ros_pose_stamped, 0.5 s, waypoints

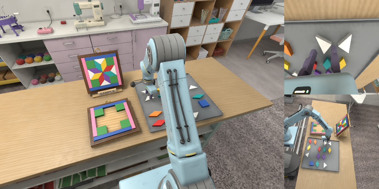R 599 -53 908, 0 1 -100, 99 16 0, 40. Base. Head -17 45. Camera 18 161 1506, 68 -21 -71, -29 -96 0
pose: {position: {x: 0.5988, y: -0.0526, z: 0.9084}, orientation: {x: -0.649, y: -0.761, z: -0.003, w: 0.002}}
gripper: {position: 0.0402}
base: {forward: 0.0000, left: 0.0000, turn_left: 0.000}
head: {pan: -0.297, tilt: 0.784}

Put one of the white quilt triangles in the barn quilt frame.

pose: {position: {x: 0.5996, y: -0.0542, z: 0.8877}, orientation: {x: -0.649, y: -0.761, z: -0.003, w: 0.003}}
base: {forward: 0.0000, left: 0.0001, turn_left: 0.000}
